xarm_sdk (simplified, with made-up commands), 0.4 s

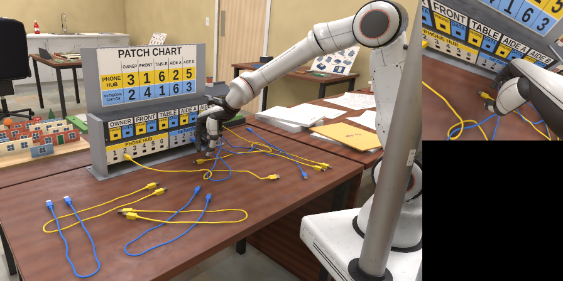R 560 377 53, -5 19 -98, 96 27 0, 22, tips 21 36 177, 21 97 178, 9 62 106, -14 57 94, -30 56 85. Base. Camera -505 655 508, 90 -26 -36, -27 -96 2
arm.set_servo_cartesian([560.4, 377.2, 52.8, 179.8, -11.3, 105.8])
arm.set_gripper_position(139)
arm.move_thumb(21.3, 35.6, 176.5)
arm.move_index(21.5, 96.6, 178.2)
arm.move_middle(8.8, 61.7, 105.9)
arm.move_ring(-13.9, 56.9, 93.5)
arm.move_little(-29.9, 55.7, 84.9)
base.move(0.0, 0.0, 0.0)

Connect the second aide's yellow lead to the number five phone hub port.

arm.set_servo_cartesian([559.4, 378.1, 49.8, 180.0, -10.0, 105.9])
arm.set_gripper_position(133)
arm.move_thumb(21.3, 37.6, 176.6)
arm.move_index(21.3, 94.6, 178.2)
arm.move_middle(8.7, 61.6, 105.9)
arm.move_ring(-14.0, 56.9, 93.5)
arm.move_little(-29.5, 55.8, 85.1)
base.move(0.1, 0.1, 0.0)
